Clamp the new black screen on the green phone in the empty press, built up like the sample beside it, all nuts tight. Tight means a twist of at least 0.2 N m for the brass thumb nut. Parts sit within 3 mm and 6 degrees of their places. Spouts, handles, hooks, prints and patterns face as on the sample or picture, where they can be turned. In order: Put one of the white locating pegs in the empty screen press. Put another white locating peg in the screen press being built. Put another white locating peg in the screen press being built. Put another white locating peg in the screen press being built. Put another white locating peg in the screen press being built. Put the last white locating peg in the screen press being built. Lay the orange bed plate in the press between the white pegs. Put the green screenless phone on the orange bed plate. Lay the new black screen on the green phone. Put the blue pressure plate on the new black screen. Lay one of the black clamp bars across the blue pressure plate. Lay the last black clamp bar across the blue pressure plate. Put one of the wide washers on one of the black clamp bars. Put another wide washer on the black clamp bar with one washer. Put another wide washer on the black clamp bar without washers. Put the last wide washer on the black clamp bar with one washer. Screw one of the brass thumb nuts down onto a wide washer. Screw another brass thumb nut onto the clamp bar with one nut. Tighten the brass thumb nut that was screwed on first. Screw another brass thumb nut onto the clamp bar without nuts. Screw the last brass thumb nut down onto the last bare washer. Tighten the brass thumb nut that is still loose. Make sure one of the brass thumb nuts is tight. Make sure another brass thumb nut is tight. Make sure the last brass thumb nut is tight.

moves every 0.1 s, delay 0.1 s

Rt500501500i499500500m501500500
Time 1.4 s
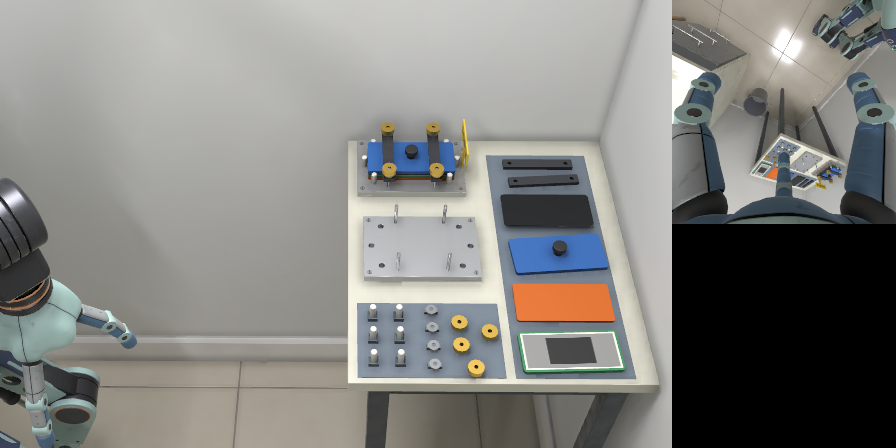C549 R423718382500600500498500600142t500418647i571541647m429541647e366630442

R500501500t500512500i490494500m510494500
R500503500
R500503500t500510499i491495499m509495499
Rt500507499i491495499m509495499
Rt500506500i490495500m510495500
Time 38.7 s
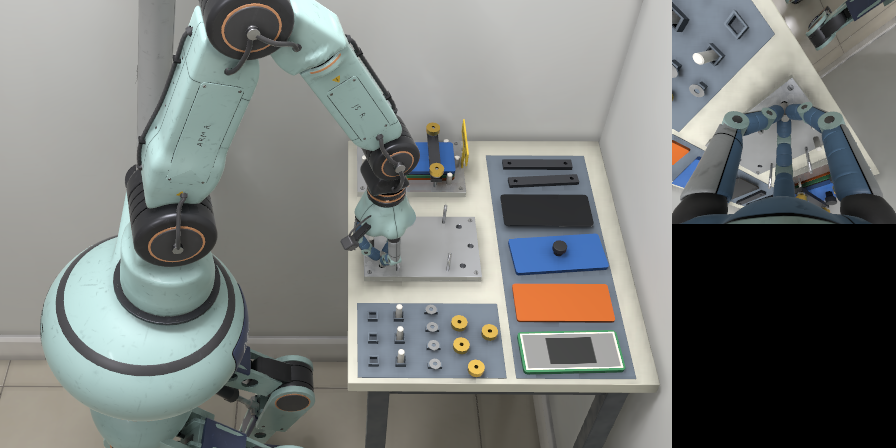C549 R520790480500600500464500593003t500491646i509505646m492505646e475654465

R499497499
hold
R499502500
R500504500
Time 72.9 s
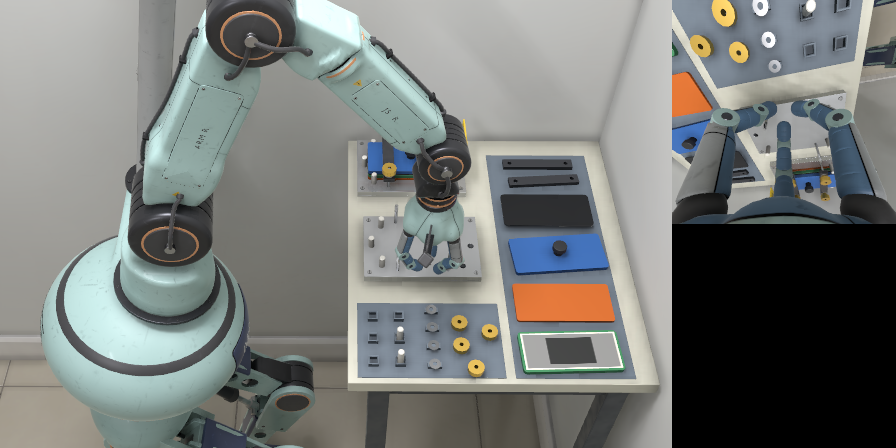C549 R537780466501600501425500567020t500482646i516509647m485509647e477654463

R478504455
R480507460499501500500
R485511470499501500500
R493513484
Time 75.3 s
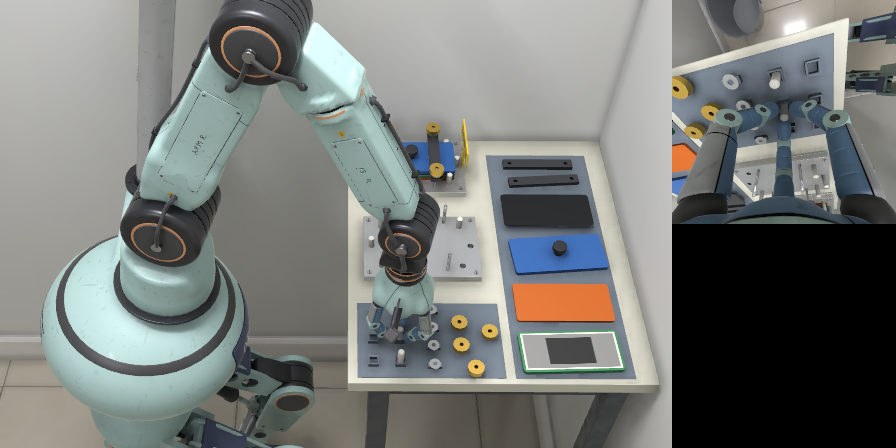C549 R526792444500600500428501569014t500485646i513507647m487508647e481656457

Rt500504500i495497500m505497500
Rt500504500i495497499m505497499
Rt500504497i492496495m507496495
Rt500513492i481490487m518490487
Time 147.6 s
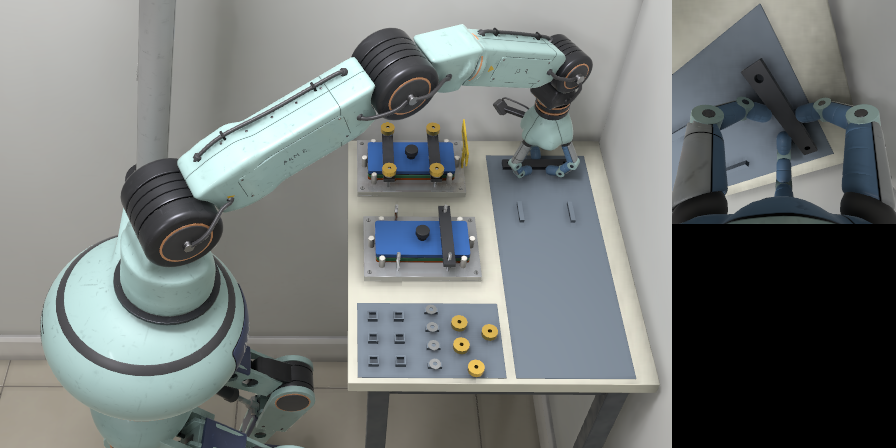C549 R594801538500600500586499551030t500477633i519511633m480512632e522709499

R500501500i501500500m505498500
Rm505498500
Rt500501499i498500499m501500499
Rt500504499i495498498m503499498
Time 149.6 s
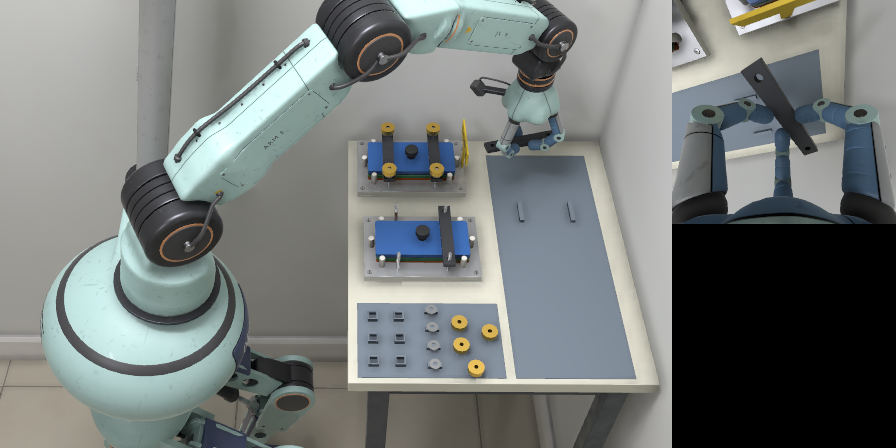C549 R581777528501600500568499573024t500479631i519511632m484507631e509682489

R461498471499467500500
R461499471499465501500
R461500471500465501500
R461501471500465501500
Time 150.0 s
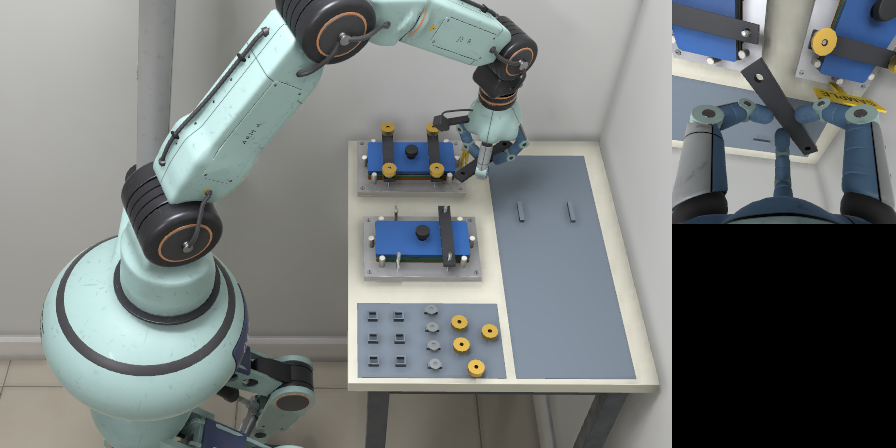C549 R565776517501600500531499595024t500479631i519511632m484507631e497667480

R461501471499467501500
R460501471499471500500
R460502472500476500500
R461504472500480501500
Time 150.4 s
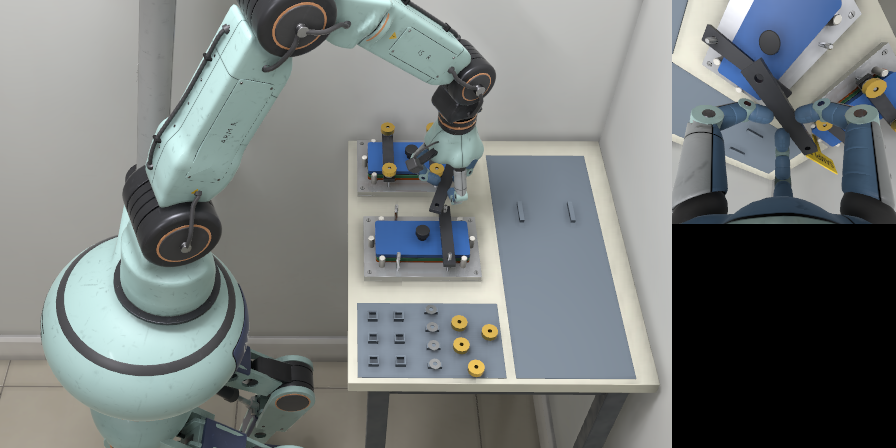C549 R546776503501600501476499597024t500479631i519511632m484507631e485658473

R465508474499485501500m504501498
R471513478499489501500
R481516486500494501500
R491515493500498500500
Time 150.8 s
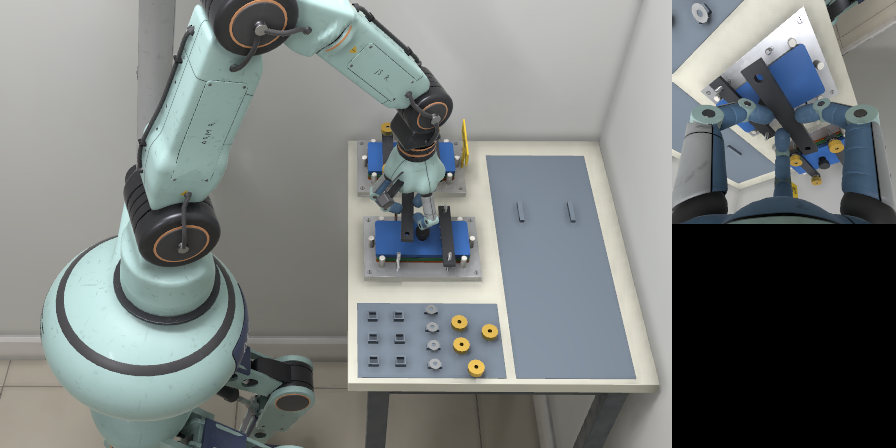C549 R531780492501600501453499588024t500479631i519511632m484507631e475654467

R498509498
R499503500
R500500500
hold
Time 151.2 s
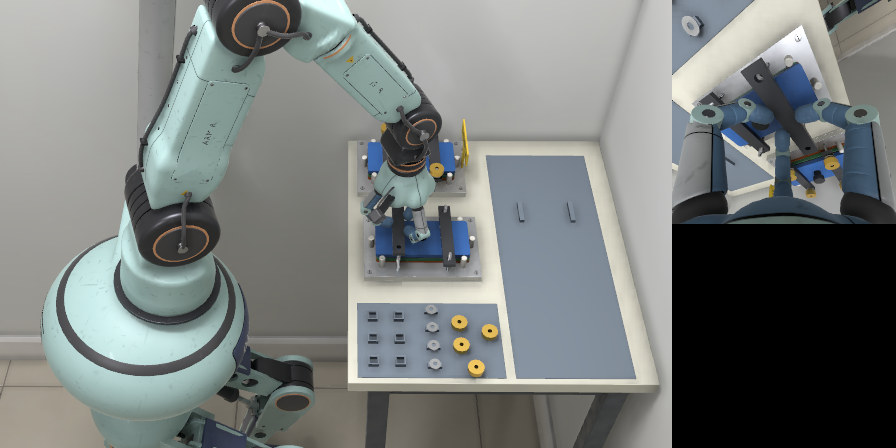C549 R528784490501600501451499587024t500479631i519511632m484507631e477654467

hold
hold
Ri494496497
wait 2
R500501501499499500500i494497497m504500498
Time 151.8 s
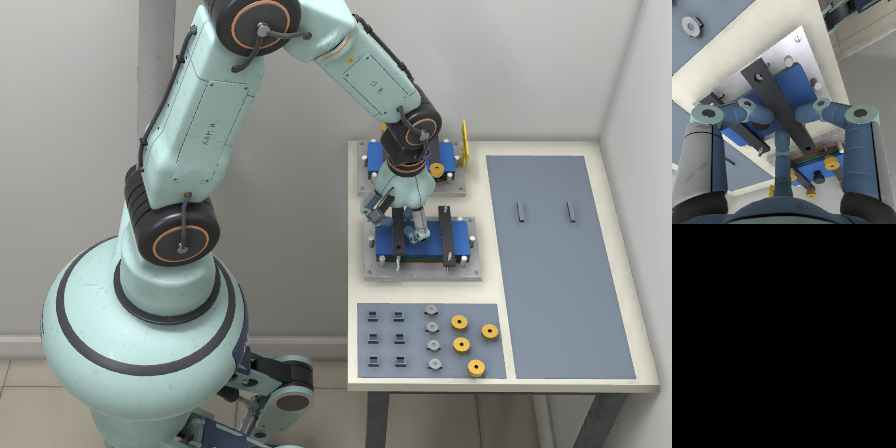C549 R528784490501600501452499587024t500479631i519511632m484507631e477654467

R500503501499498499500
R501505501499498498500
R500506501
R500506501
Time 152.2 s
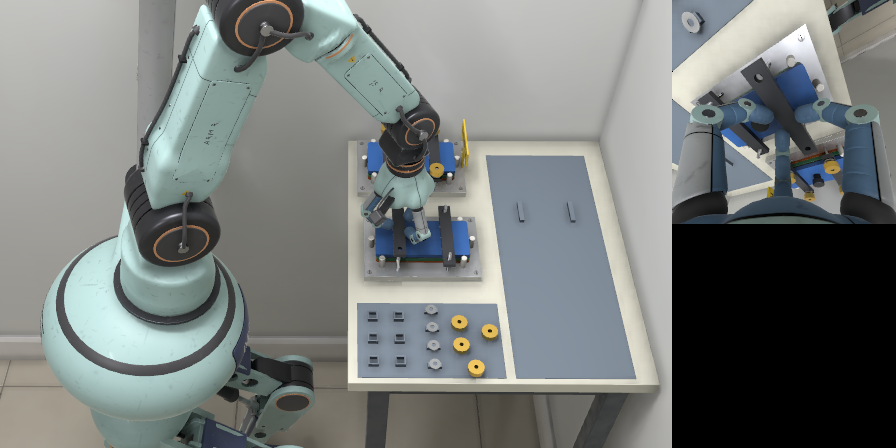C549 R528786490502600500450501586024t500479631i519511632m484507631e477655468

R500505500
R500504499
R500505500
R500505500
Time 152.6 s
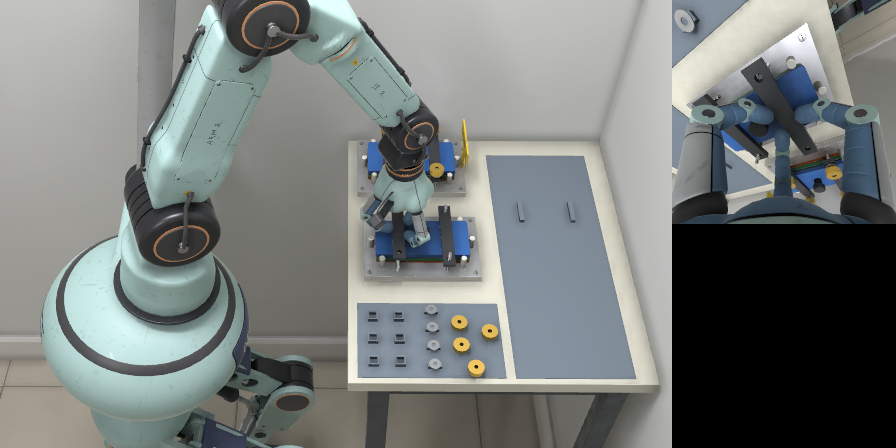C549 R528788490502600500450501586024t500479631i519511632m484507631e479655469

R500505500
R500505500
R500505500
R500505500
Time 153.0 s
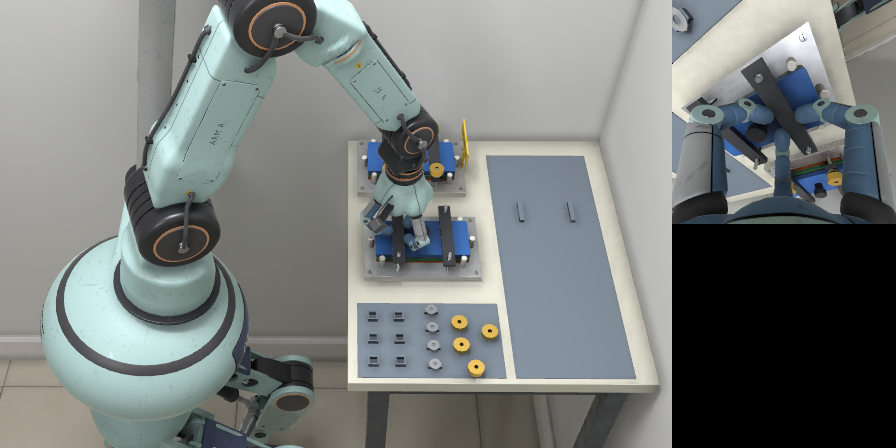C549 R528790490502600500450501586024t500479631i519511632m484507631e481656469

R500505500
R500505500
hold
Ri495497498
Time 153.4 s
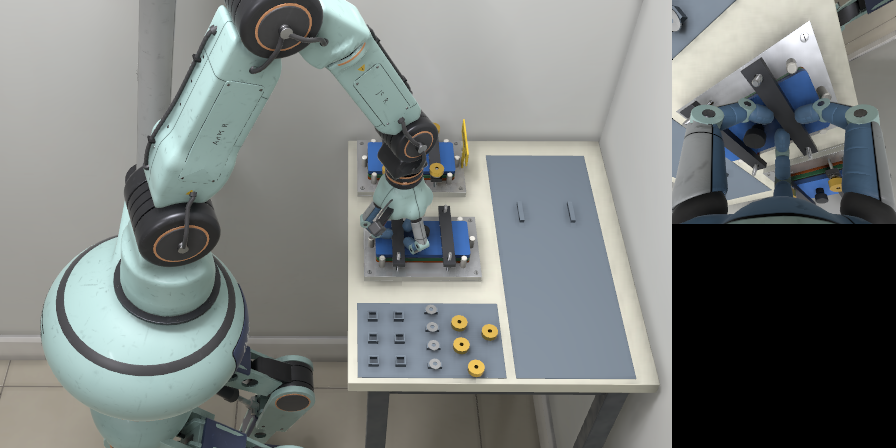C549 R528792490502600500450501586024t500479631i519511631m484507631e483657470

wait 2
Ri497498499m503500499
Rt500501500i499500500m501500500
Rt500498500i501501500m498501500
Rt500496500i503502500m496502500
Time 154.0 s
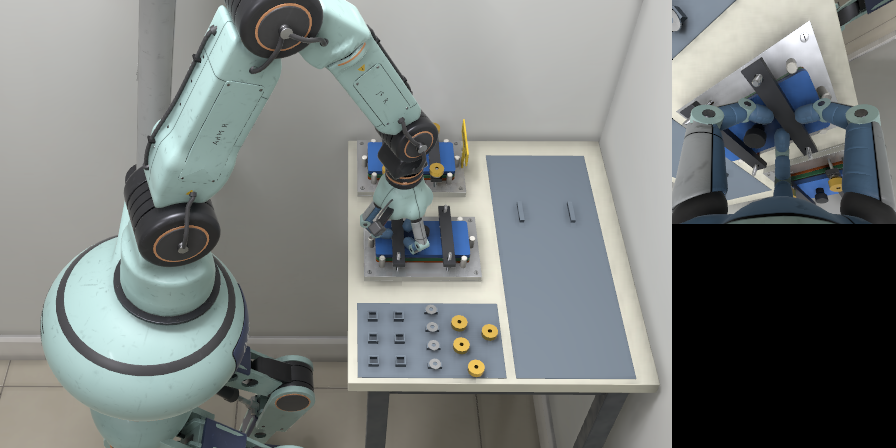C549 R528792490502600500450501586024t500479631i519511631m484507631e483657470

Rt500496500m497502500
hold
Ri502501501
hold
Ri502501501
R500500500
R500497500i502501501
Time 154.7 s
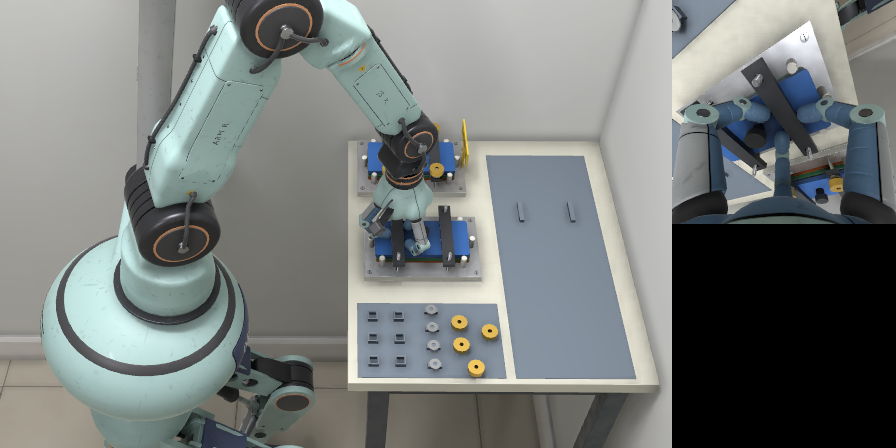C549 R528792490502600500450501586032t500475631i521512631m480509631e483657470

R500492500i502501501
R500490500i500500501m498502500
Rt500500501m497503501
Rm498503501
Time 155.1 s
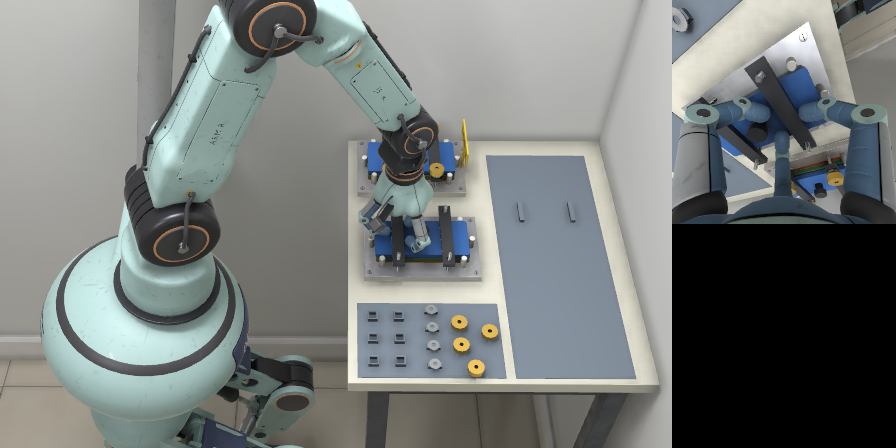C549 R528790490502600500450501586033t500475631i523513632m480509631e481656469

R500500500
Rm499502501
R500497498t500505501i496498501m504499501
R502490494t500505500i496498500
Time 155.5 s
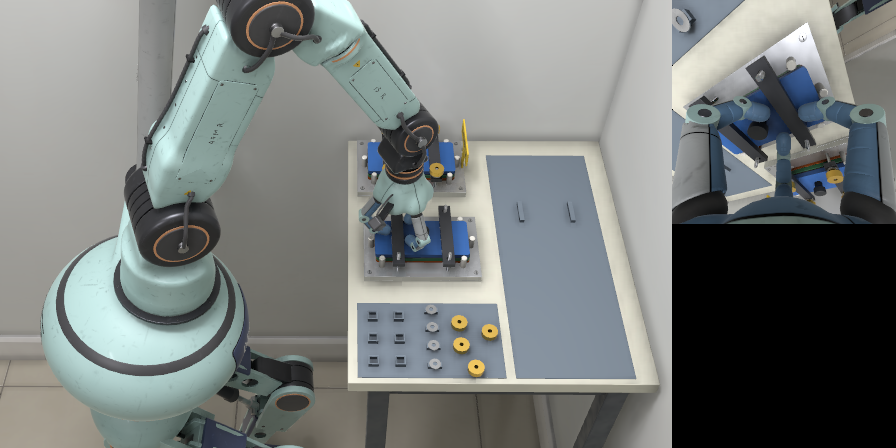C549 R528789490502600500450501586035t500475632i522513632m478512632e480656469

R505485484t500500499i499500500m501500500
R510487468t500502499i497498498m503498498
R515492455500500501500t500499500i499499499m501499499
R518497448t500502499i496498498m504497498
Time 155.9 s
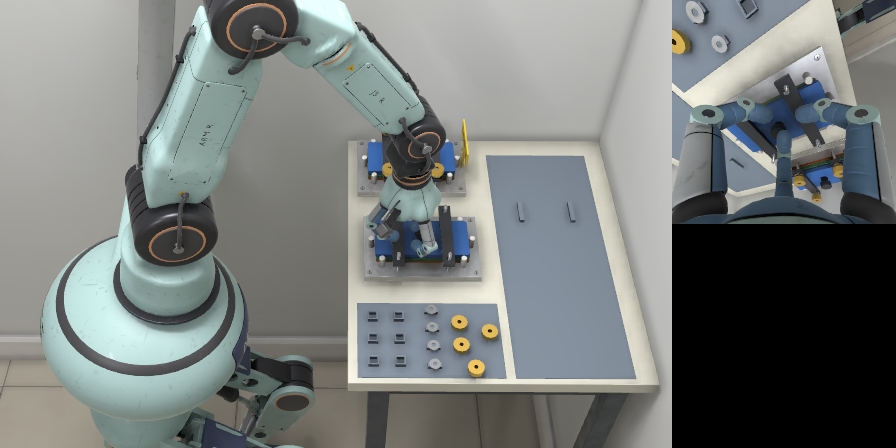C549 R531784480502600500450501586027t500478632i519511632m482511632e477654466

R517504449500500501500t500503499i495497498m505497498
R515513455t500503499
R511520467t500500501i502501502m498502502
R506523482
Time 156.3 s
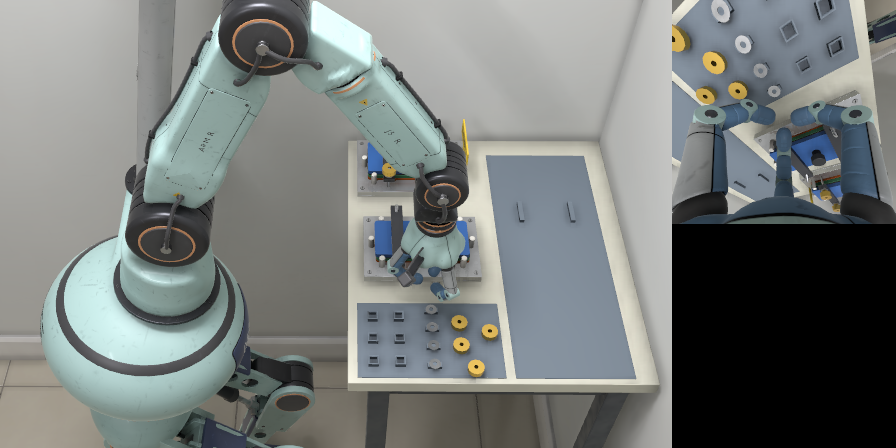C549 R538787460500600501450499586019t500481631i514508630m486508630e481656461

R502520494499500500500
R500511499
R500503500m499500500
hold
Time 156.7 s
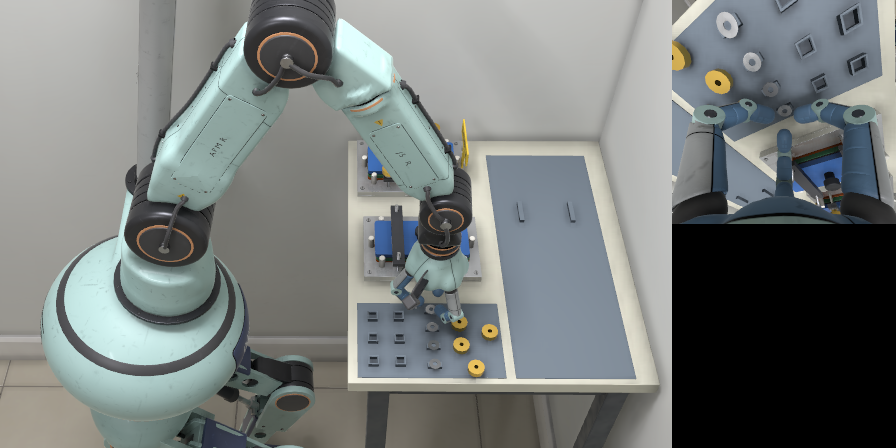C549 R539794457500600500449500586025t500480632i518510632m483511632e488660460

hold
hold
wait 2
R500507501
R501513502
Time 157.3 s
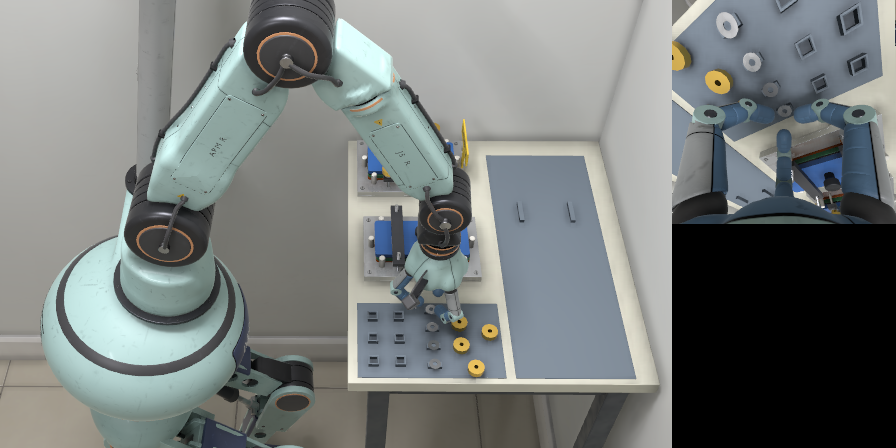C549 R539794457501600500449500586025t500480632i518510633m482510632e489660460

R501514502
R500510501
R499506500
hold
